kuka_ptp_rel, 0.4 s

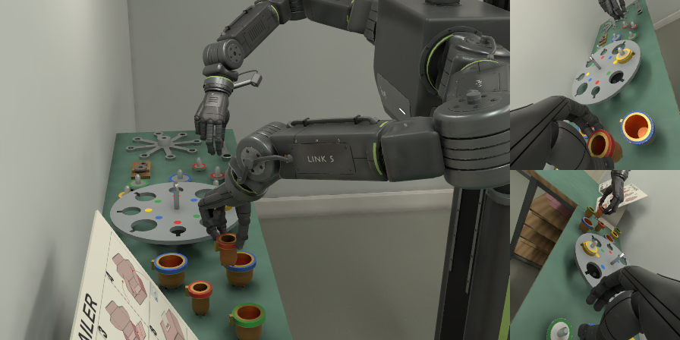R joints 101 65 -119 116 106 -37 -32, 442 -185 890, 0 1 -100, 34 94 1, 24, tips 12 21 104, 20 57 105, 5 58 105, -9 34 55, -18 32 50. L joints 98 72 -113 118 91 -39 -10, 457 229 897, -1 1 -100, -61 79 1, 31, tips 13 -17 104, 20 -61 106, 5 -62 105, -8 -34 48, -18 -34 43. Torso joints 686. Base. Camera 539 1175 1419, -12 -91 -39, -99 13 1

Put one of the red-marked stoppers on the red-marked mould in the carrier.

R: PTP_REL {A1 -7.19, A2 5.24, A3 1.25, A4 -6.72, A5 7.24, A6 -0.47, A7 -17.33}
R: GRIP(24.0)
L: PTP_REL {A1 -3.75, A2 -14.74, A3 4.17, A4 1.70, A5 -30.97, A6 -14.57, A7 57.45}
L: GRIP(16.1)
L: SET_thumb({thumb_x 0.0, thumb_y 0.6, thumb_z 1.0})
L: SET_middle({middle_x -0.6, middle_y 1.3, middle_z -0.2})
